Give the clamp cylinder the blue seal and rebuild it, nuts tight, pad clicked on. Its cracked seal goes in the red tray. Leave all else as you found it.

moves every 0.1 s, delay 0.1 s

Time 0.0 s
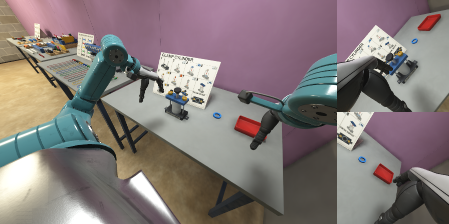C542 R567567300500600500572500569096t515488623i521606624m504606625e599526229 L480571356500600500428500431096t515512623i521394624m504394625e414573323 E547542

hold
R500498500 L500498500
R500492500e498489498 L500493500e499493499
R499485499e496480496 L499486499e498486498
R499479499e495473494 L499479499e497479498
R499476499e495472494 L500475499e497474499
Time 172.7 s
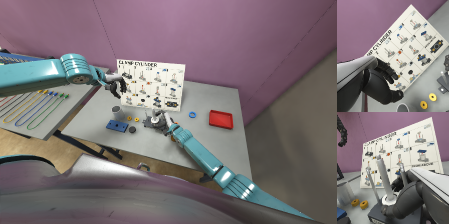C554 R479643337416550522515482597040t516520624i521573625m504578625e557607247 L440599348500600500476500403027t515474624i524432625m506432626e375541282 E514554

R501477501t500508499i500497500e507501498
R500468500m501493499e508500499
R500462500m500492499e508500499
R500460500t499508499i500499500e506500500
R500460500t499509499i500499500e504499503
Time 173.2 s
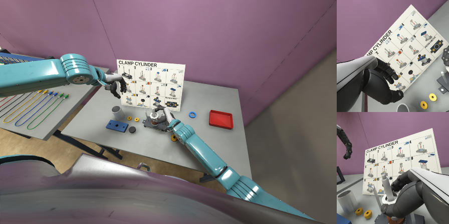C554 R479630337416550522515482597037t516521624i521568625m504578625e560607246 L440599348500600500476500403027t515474624i524432625m506432626e375541282 E514554

R501459500e504498504
R505460498i500498500m500491499e507498505
R510464497
R515478495
R517491494
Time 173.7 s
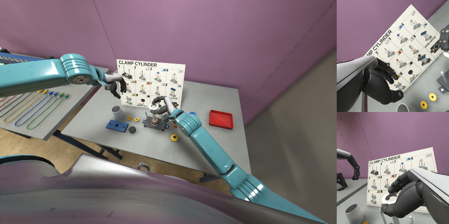C554 R481609337416550522515482597035t516522624i521566624m503578626e563606247 L440599348500600500476500403027t515474624i524432625m506432626e375541282 E514554

R512499496t499506499i500502500m501493498
Rt499505499i500503500
Rt499504499i500503500m501494498
Rt499506499i500501500m501492498
Rt499510498i500498500
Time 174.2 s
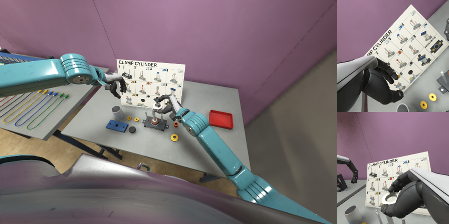C554 R486607335416550522515482597037t516520624i521568624m504578626e568606246 L440599348500600500476500403027t515474624i524432625m506432626e375541282 E514554

R508500497t499511498
R521500493
R535501488m500492498
R546500484
R552500482
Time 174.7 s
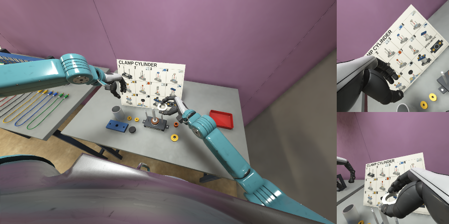C554 R494607332416550522515482597036t515521624i521566624m504578626e575606243 L440599348500600500476500403027t515474624i524432625m506432626e375541282 E514554

R554500482e554483478
R553505483e553478477
R551513483e548476476
R543526485e537479479
R531540490e523485486
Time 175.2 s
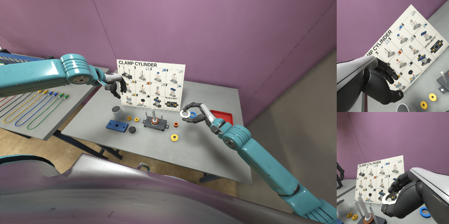C554 R522609323416550522515482597036t515521624i521566624m504578626e602598231 L440599348500600500476500403027t515474624i524432625m506432626e375541282 E514554

R518550495e509493496
R507555498
R502556499
R500555500
R500549500
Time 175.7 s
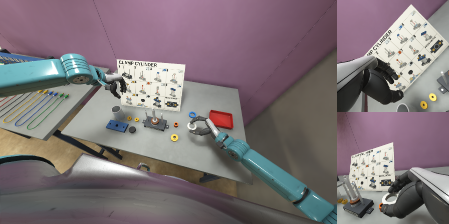C554 R531635320416550522515482597036t515521624i521566624m504578626e606594230 L440599348500600500476500403027t515474624i524432625m506432626e375541282 E514554

R499540500
R499529500
R500520500
R501512500
R500505500
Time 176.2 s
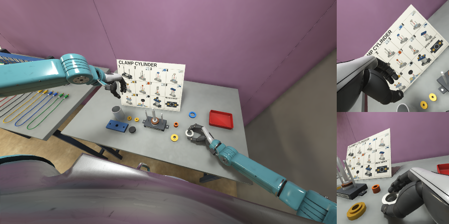C554 R531654320416550522515482597036t515521624i521566624m504578626e601597236 L440599348500600500476500403027t515474624i524432625m506432626e375541282 E514554

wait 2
Rt499504499m500496499
Rt499500500m500499500
Rt500499500i500501500m500501500
Rt500498500i500502500m500501500
Rt499497500i500503500m500502500
Rt499497500i500504500m500503500
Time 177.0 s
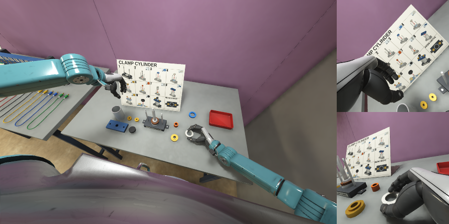C554 R531655320416550522515482597038t518520624i521568624m504580626e600597237 L440599348500600500476500403027t515474624i524432625m506432626e375541282 E514554

Rt498490500i500513501m500509500
Rt497485500i500515501m500512499
Rt496484500i500512501m500508500
Rt495486500i500506500m500501500
Rt494489499m500496500
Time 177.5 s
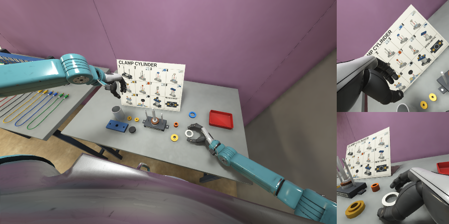C554 R531655321416549522515482597063t519509624i521584626m504591625e600597237 L440599348500600500476500403027t515474624i524432625m506432626e375541282 E514554

Rt493491499m500495500
R502496498t492494499i500501500
R504485497
R500476500t493498499
R488471505t500504500
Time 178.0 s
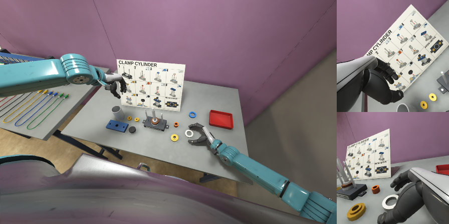C554 R532651320416550522515483597070t512501624i521586626m504586626e602596235 L440599348500600500476500403027t515474624i524432625m506432626e375541282 E514554

R473476510t503506501
R460486515t504506501
R454494517
R452497518
R452497518t501501500
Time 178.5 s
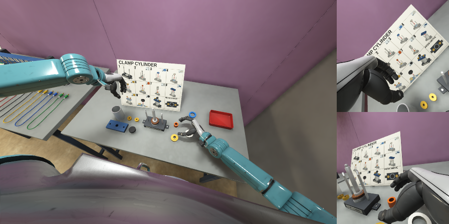C554 R514642326416550522515482597063t514507624i521586626m504586626e593602235 L440599348500600500476500403027t515474624i524432625m506432626e375541282 E514554

R452497517
R454500516
R456504514
R461506512
R467508509
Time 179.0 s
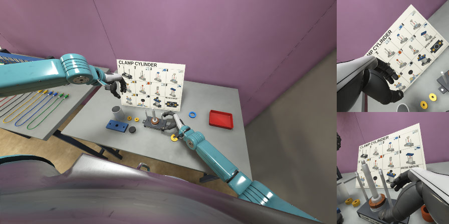C554 R490643335416550522515483597063t515508624i521586626m504586626e569608242 L440599348500600500476500403027t515474624i524432625m506432626e375541282 E514554

R475508507
R482505505
R489502503
hold
hold
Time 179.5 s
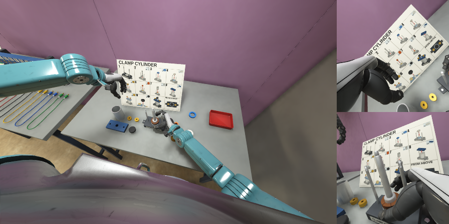C554 R479645337416550522515482597063t515508624i521586626m504586626e556606247 L440599348500600500476500403027t515474624i524432625m506432626e375541282 E514554

R500500500
hold
Rt500502500i500498500m500497500
Rt500508500i500492500m500491500
Rt500512500i500488500m500488500
Rt500511500i500489500m500489500
Rt500503500i500495500m500494500
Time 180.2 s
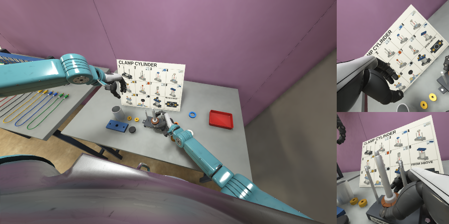C554 R479645338416550522515482597048t515514625i521579626m504578626e556606247 L440599348500600500476500403027t515474624i524432625m506432626e375541282 E514554

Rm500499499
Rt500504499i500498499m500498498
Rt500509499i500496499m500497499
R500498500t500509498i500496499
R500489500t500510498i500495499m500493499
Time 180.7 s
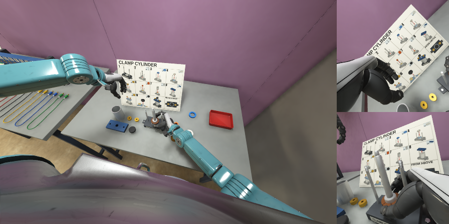C554 R479645338416550522515482597041t515518624i521571625m504576625e556606247 L440599348500600500476500403027t515474624i524432625m506432626e375541282 E514554

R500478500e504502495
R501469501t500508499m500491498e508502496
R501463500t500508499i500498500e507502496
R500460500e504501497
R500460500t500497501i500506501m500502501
